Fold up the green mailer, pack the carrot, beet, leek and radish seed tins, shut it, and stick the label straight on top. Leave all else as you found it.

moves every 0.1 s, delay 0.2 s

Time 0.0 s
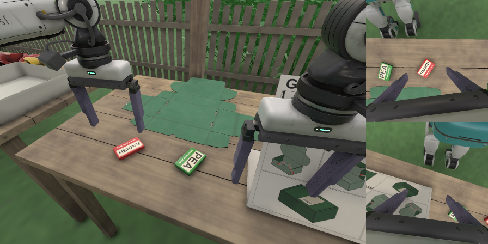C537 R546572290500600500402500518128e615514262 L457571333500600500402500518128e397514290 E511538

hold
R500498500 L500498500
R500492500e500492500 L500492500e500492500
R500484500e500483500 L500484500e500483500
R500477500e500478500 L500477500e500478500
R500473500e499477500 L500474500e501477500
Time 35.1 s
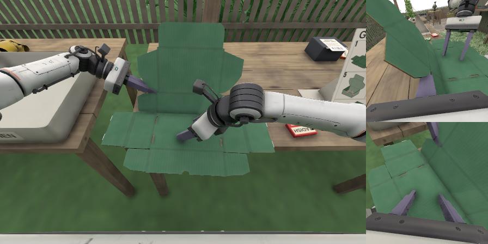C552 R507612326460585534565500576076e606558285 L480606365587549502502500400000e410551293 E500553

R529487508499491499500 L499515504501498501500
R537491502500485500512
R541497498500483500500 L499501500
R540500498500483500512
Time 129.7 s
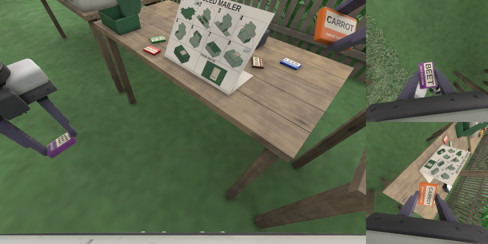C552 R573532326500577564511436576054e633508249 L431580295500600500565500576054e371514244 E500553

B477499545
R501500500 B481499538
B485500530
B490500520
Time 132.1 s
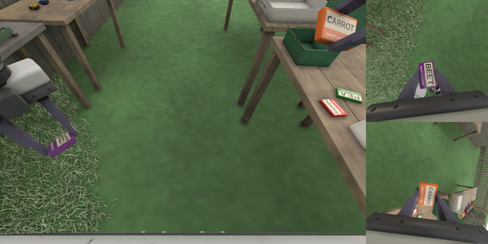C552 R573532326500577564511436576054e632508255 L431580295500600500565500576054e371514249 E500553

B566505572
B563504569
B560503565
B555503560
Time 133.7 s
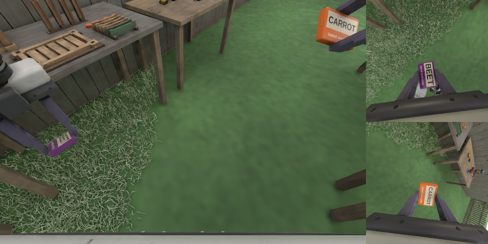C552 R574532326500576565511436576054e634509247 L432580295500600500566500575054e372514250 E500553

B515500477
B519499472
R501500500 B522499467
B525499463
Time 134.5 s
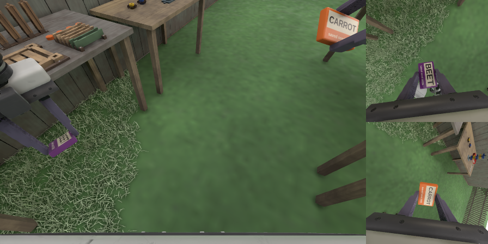C552 R574532326500576565511436576054e634509247 L432580295500600500566500575054e372513250 E500553

B539498441
R500500499 B541498437
L500500501 B544497433
R501500500 B546497430
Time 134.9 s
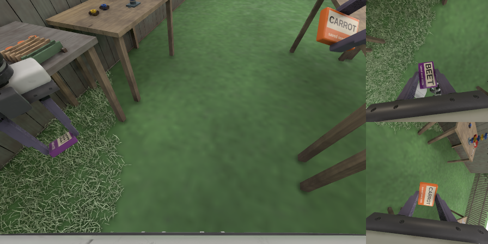C552 R574532326500576565511436576054e634509247 L432580295500600500566500575054e372513250 E500553

B547497427
B549497425
B551496423
B552496421
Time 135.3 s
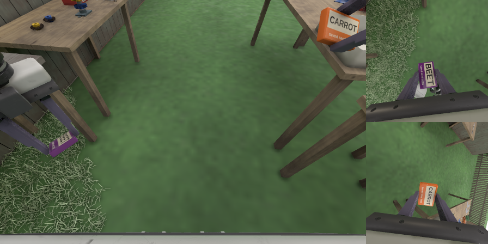C552 R574532326500576565511436576054e634509247 L432580295500600500566500575054e373513250 E500553

R501501500 B553496419
B554496417
L501500500 B555496416
B556496415
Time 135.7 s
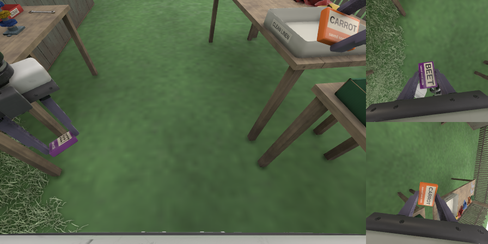C552 R574532326500576565511436576054e635509245 L432580295500600500566500575054e374513257 E500553

L501500500501500500500 B556495415
R501500500500501500500 B555495415
L500499500 B555496416
B555496417
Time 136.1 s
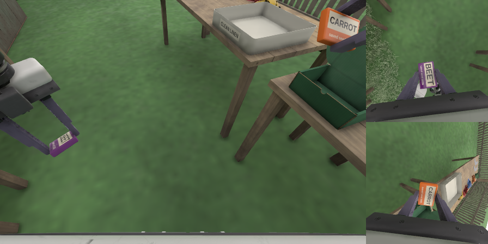C552 R574532326500576564511436576054e635509245 L432580295500600500566500575054e374513257 E500553

B554496417
B553496418
B552496420
B551496423
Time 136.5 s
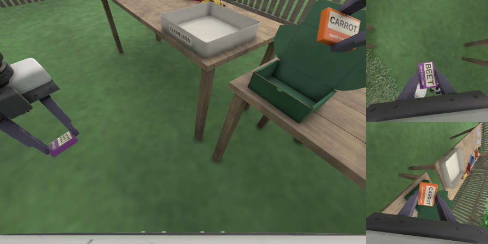C552 R574532326500576564512436576054e634509246 L432580295500600500566500575054e372513250 E500553

B549496425
B548497427
B546497430
B544498433
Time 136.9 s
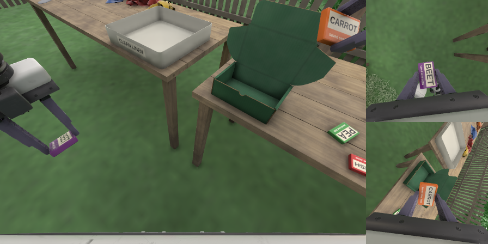C552 R574532326500576565512436576054e634509247 L432580295500600500566500575054e372513250 E500553

B541498437
B539498441
R499499500 B536498445
B534498448
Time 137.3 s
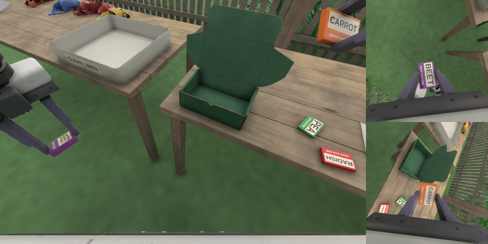C552 R574532326500576565512436576054e634509247 L432580295500600500566500575054e372513250 E500553

L500500499 B531498452
B528499457
B525500463
B521500468
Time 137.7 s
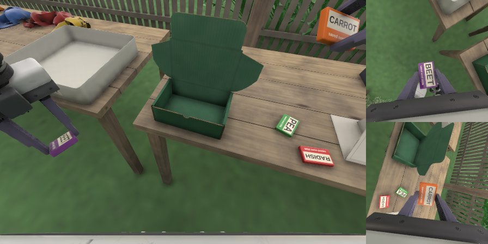C552 R574532326500576564512436576054e634509247 L432580295500600500566500575054e372513250 E500553

B518499472
R500500499 L500499499 B515499477
R500500500500499500500 B512500482
L499500499 B508500488
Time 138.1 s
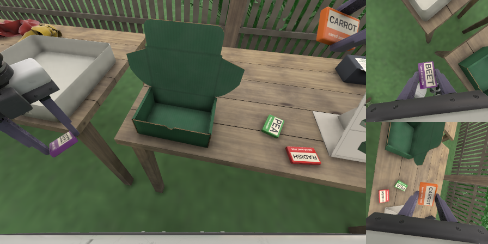C552 R574532326500576564512436576054e633509247 L432580295500600500566500575054e372513250 E500553

R499499500 B504500493
hold
hold
hold
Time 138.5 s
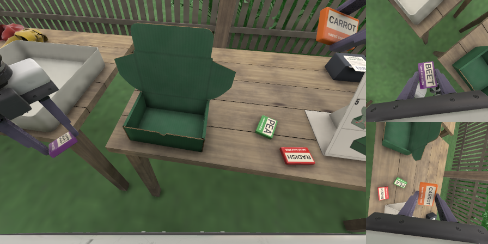C552 R574532326500577564511436576054e634509247 L432580295500600500566500575054e372514249 E500553

hold
R482512500495501499500
R464524500491502497500
R457529501490502496500
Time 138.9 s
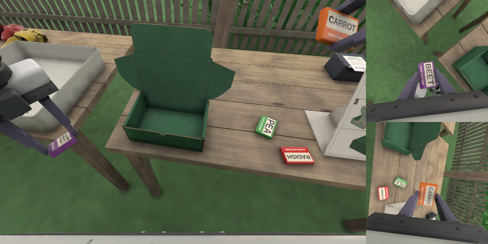C552 R573532326500577564512437576054e632507250 L432580295500600500566500575054e372514249 E500553

R458529501490502496500e466475537
R459528500489502497500e462478537
R458528500489502497500e460484537
R458529501490502497500e457489536
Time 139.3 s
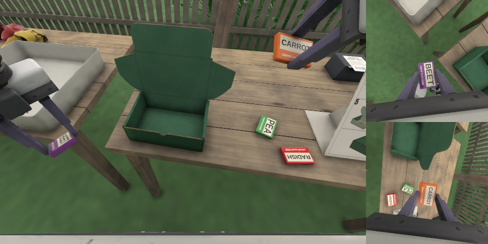C552 R552546326508587548511451586054e617496267 L432580295500600500566500575054e372514249 E500553

R459529500490502497500e455494533
R459527500490502498500e454499531
R458527501490502498500e452503529
R458528501490502497500
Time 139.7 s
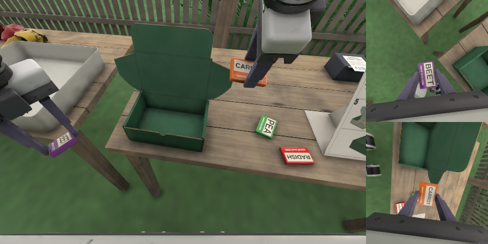C552 R536557326514593535512463592054e596492282 L432580295500600500566500575054e372514249 E500553

R459528500490502497500
R459528500490502497500
R459528501490501497500
R459528501490501497500
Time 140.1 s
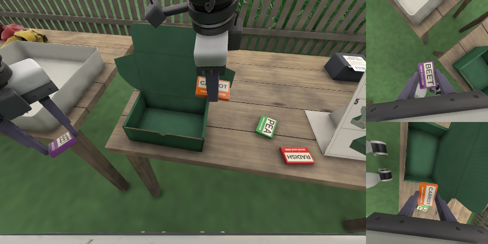C552 R516572326521596517514480597054e573498293 L432580295500600500566500575054e372514249 E500553

R460528500490502497500
R460529501491502498500
R464530501492502498500
R477534501495501499500
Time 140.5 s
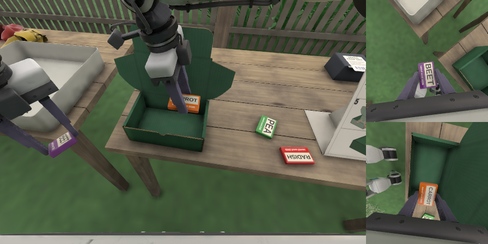C552 R498584326526597500516495599054e549510297 L432580295500600500566500575054e372514249 E500553

R490539501499501500500
R498541502
R500540501500500500500
R500533500
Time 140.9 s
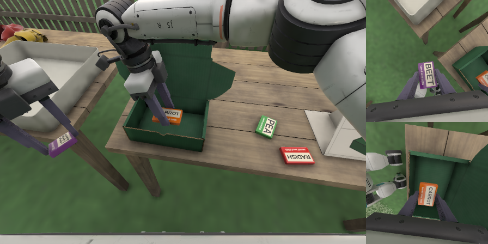C552 R491599326527596495518500598054e539522298 L432580295500600500566500575054e372514249 E500553

R500524501500500500517
R500513500
hold
hold
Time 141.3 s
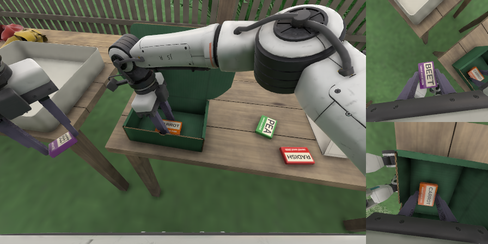C552 R491612326527596494518501598054e538528298 L432580295500600500566500575054e372514249 E500553

hold
hold
hold
hold
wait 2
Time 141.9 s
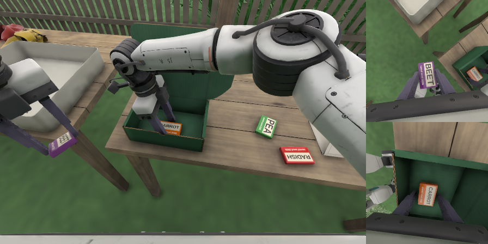C552 R491612326527596495518500598071e538528298 L432580295500600500566500575054e372514249 E500553

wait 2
R500477500
R501455500
R502447499
R506453498500499500500
R523472494e527475501
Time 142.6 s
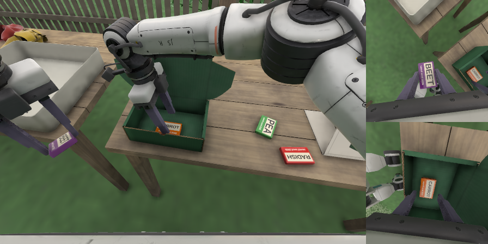C552 R492597326527596495518500598071e540520298 L432580295500600500566500575054e372514249 E500553

R540492490500498500503
R549502488500498500500
R550505488499498500504
R550506488499498500500
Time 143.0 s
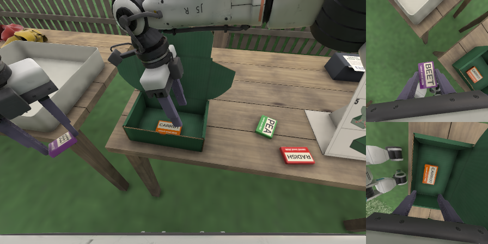C552 R507589323527596497515499599074e557510299 L432580295500600500566500575054e372514249 E500553

R550506488499498499500
R551506487499497499500
R550506488499497500503
R550505488499498500500e545497485
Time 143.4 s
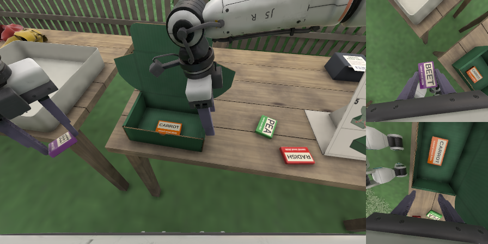C552 R529592317527596498511499599075e580509297 L432580295500600500566500575054e372514249 E500553

R550505488500498499500e543497482
R549505487500498499500e543501479
R550506487499498499503e543505476
R550505488499497499500e542504472
